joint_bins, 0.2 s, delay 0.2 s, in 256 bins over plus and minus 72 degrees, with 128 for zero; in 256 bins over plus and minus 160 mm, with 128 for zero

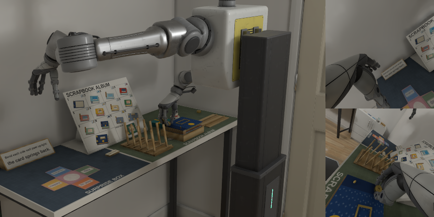R joints 29 61 -62 112 73 -40 -29, 488 -231 72, -2 -1 -100, 25 97 -1, 16, tips 16 35 133, 27 66 135, 6 68 135, -11 46 60. L joints 26 87 -36 126 51 -58 57, 573 420 339, 0 0 -100, -100 0 0, 104, tips 9 10 133, 25 -112 135, 6 -113 135, -11 -113 131. Torso joints 889. Base. Camera -759 1417 766, 59 -76 -29, -79 -62 0

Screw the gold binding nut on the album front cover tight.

114 112 141 130 95 112 159 7 127 117 132 129 132 129 128 133 130 128 128 128 128 128 128 128 128 128 128 255 128 128 128 128 128 128 128 128 128 128 128 128 128 128 128 128
